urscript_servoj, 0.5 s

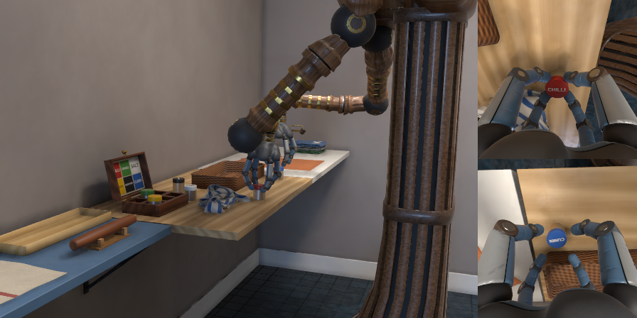R joints 91 54 -95 104 54 -94 -30, 532 -542 83, 1 0 -100, 72 69 1, 79, tips 0 -49 179, 50 0 179, 0 50 179, -50 0 179. L joints 18 43 -94 107 37 -99 129, 476 -115 52, 12 0 -99, -72 -69 -9, 43, tips 0 31 178, 31 0 178, 1 -31 178, -31 0 178. Torso joints 466. Base. Camera -209 1913 494, 35 -92 -16, -93 -36 1
servoj([1.5831, 0.9507, -1.6529, 1.8178, 0.9473, -1.6389, -0.5297]) # right
rq_move(151) # right
set_thumb([0.000, -0.049, 0.179]) # right
set_index([0.050, 0.000, 0.179]) # right
set_middle([0.000, 0.050, 0.179]) # right
set_ring([-0.050, 0.000, 0.179]) # right
servoj([0.3202, 0.7572, -1.6426, 1.8658, 0.6420, -1.7232, 2.2519]) # left
rq_move(199) # left
set_thumb([0.000, 0.031, 0.178]) # left
set_index([0.031, 0.000, 0.178]) # left
set_middle([0.001, -0.031, 0.178]) # left
set_ring([-0.031, 0.000, 0.178]) # left
set_torso([0.466])
set_base([0.000, 0.000, 0.0000])

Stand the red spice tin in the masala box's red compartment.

servoj([1.5826, 0.9515, -1.6518, 1.8192, 0.9482, -1.6405, -0.5286]) # right
set_thumb([0.000, -0.050, 0.179]) # right
set_index([0.049, 0.000, 0.179]) # right
servoj([0.3135, 0.8487, -1.5776, 1.9645, 0.7579, -1.8158, 2.2973]) # left
rq_move(219) # left
set_thumb([0.000, 0.024, 0.175]) # left
set_index([0.022, 0.000, 0.174]) # left
set_middle([0.000, -0.020, 0.173]) # left
set_ring([-0.022, 0.000, 0.174]) # left
set_torso([0.465])
set_base([0.000, 0.000, -0.0002])
